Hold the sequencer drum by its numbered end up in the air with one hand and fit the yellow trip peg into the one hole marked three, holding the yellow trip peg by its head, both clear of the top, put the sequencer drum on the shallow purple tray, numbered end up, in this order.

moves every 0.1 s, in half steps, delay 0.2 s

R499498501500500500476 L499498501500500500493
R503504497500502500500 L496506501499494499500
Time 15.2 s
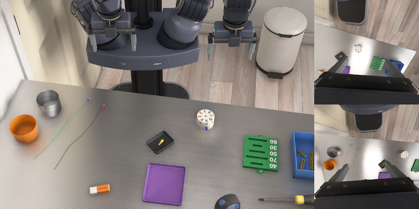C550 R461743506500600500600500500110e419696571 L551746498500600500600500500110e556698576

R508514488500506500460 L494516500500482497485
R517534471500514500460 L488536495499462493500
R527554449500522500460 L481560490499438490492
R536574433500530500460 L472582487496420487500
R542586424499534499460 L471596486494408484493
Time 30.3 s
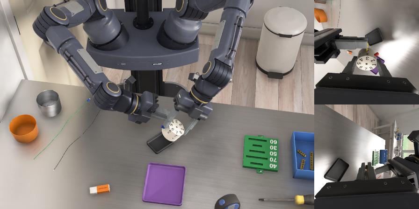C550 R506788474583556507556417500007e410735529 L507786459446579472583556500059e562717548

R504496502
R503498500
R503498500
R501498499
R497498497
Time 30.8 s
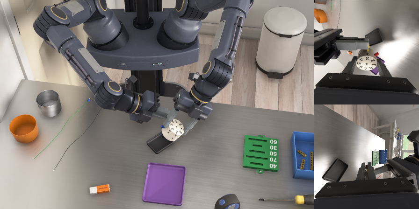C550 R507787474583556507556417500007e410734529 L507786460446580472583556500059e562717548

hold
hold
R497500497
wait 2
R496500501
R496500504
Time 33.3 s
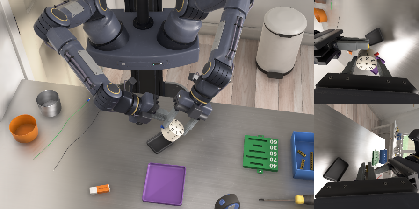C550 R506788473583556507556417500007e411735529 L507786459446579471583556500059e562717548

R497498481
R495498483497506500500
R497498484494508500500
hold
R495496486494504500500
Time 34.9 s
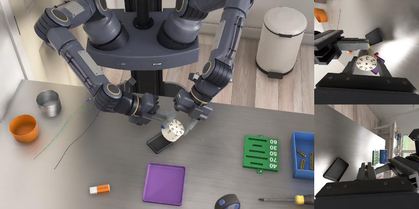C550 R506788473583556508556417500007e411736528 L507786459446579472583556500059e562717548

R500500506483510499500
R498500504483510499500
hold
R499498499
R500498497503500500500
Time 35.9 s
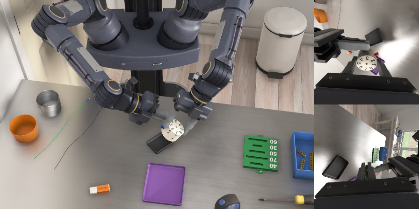C550 R506789472583556500556417504007e409734530 L507786460446579472583556500059e562717548

R499498496497502500500
R499498490
R499498487497502500500
R498498486
R498498489496504498500
R499498493494506500500
R497498494494504500500
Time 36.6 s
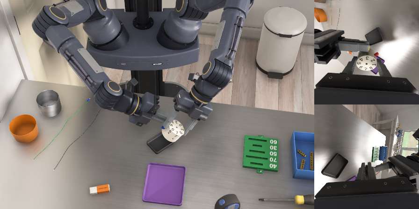C550 R506789470583556499556417505007e410734529 L507786459446579471583556500059e562717548

R497498494497500500500
hold
R497498497500502500500
R497496503503504500500
R498496507503502500500
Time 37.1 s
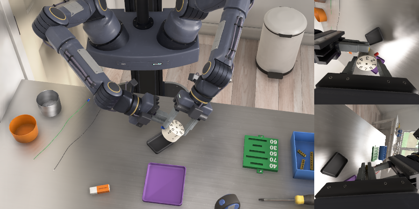C550 R506789470583556498556417506007e409735529 L507786459447579471583556500059e562717548

R498496510503500500500
R498498513
hold
R500498508
hold
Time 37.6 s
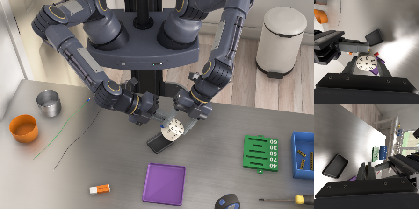C550 R506789471583556499556417503007e409734530 L507786460446580473583556500059e562717548

hold
R500498503500500500500
hold
hold
R498498504
R500498503500500500500
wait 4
R498498504500500500515 L500498500500498500506
hold
hold
L500496500497500500500
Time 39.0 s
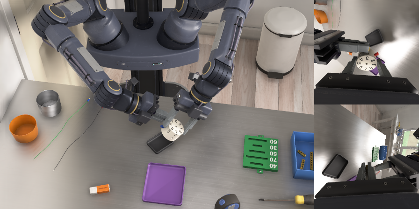C550 R506789471583556498556417503007e409733530 L507786460446580473583556500059e562717548

hold
R499498501 L498496504
R497496508 L498498504
R493494519500498500500
R479490530503498506500 L497498494500502494500
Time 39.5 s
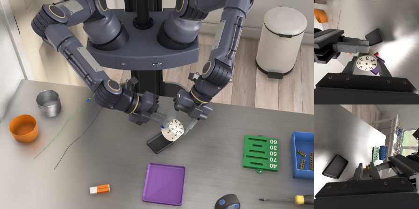C550 R506789471583556498556417503022e409733530 L507786460446580472583556500060e562717548

R460486536502500514500 L494500481499502487500
R440482535501500526500 L487502458497506473500
R429482529501500537500 L483508432497510460500
R424484520503500543500 L478518415497514452500
R423484516503502545500 L479538411497514446500
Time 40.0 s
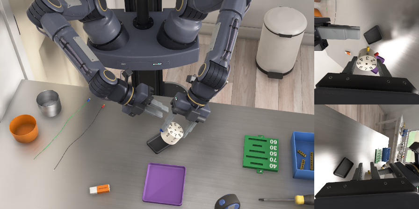C550 R498786478577564499564423502022e406725537 L506787456453584473588548498060e557718544

R427486512502502541500 L480550421499512450500
R440484511501502537500 L482556435498512459500
R451488509501502528500 L489556451499510469500
R471492507500500518500 L494548473500506482500
R487498504 L498536491
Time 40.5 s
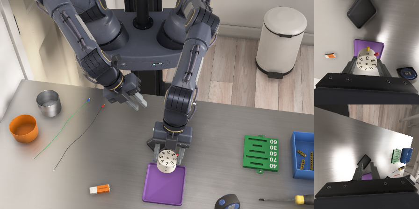C550 R480783481550586499586450500022e410712547 L501797435488596476599508486060e529738525

R497498503 L501518501499500499500
R500498503501500501500
hold
hold
hold
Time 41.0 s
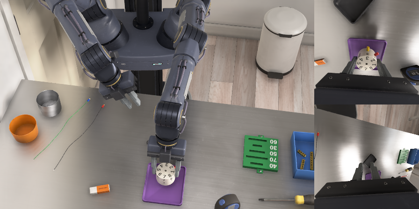C550 R476782482543590500590457500022e412711548 L500805431496597476599500484060e522748522

hold
L503498503
R503498503 L504498504
L504498504
hold
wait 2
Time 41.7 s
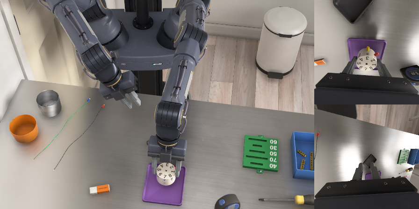C550 R476782482543591500591457500022e412711548 L501805431496597476599500484060e522747522

L501504504
L501512504
L501518504
L500516503
L500512503
L500506503
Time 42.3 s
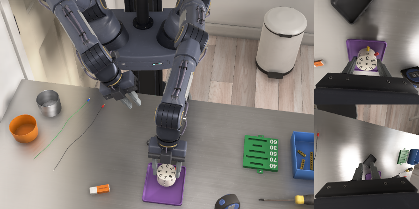C550 R476782482543590500590457500022e412711548 L501807431496597476599500484060e523747521

hold
hold
L500502503500500500520
hold
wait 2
L501500504
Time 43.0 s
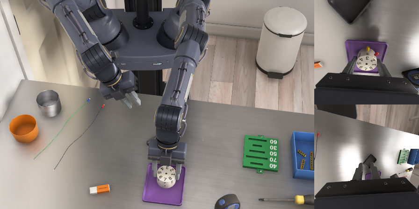C550 R476782482543590500590457500022e412711548 L501809431496597476599500484060e523748521

hold
L501488504
L500476503
L500452503
L501430504
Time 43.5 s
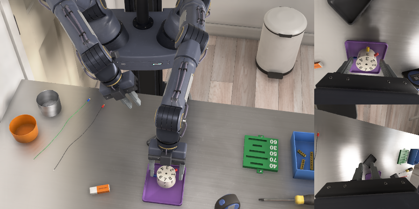C550 R476782482543590500590457500022e412711548 L501809431496597476599500484080e523748521

L507412510
L510410518
L512422522
L510442520
L509464516
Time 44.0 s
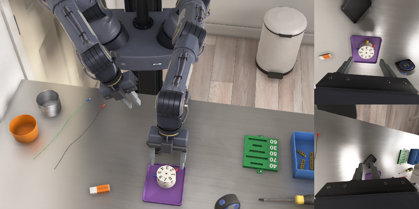C550 R476782482543590500590457500022e412711548 L502789433496597476599500484080e521742524

hold
hold
hold
hold
hold
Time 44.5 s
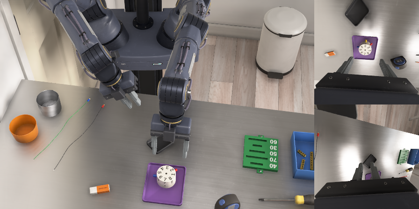C550 R476782482543590500590457500022e412711548 L503783435496597476599500484080e522739525

hold
hold
hold
hold
hold
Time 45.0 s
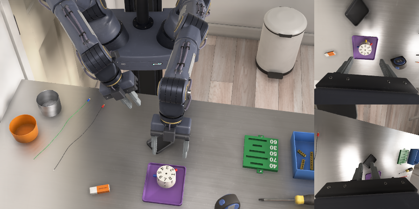C550 R476782482543591500591457500022e412711548 L503783435496597476599500484080e522739525

hold
hold
hold
hold
hold
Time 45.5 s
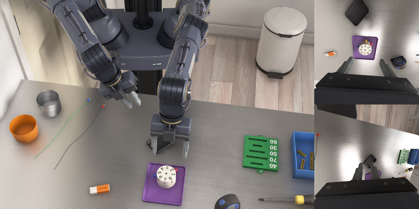C550 R476782482543590500590457500022e412711548 L503783435496597476599500484080e522739525

done
